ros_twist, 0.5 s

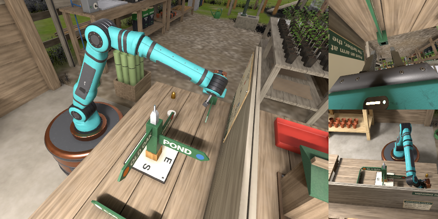R 746 489 153, -22 66 -72, -95 -31 0, 40. Camera 1012 -281 712, -46 57 -68, 75 66 5

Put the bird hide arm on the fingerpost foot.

twist: {linear: {x: -0.016, y: 0.070, z: -0.075}, angular: {x: 0.00, y: 0.00, z: 0.00}}
gripper: {position: 0.040}
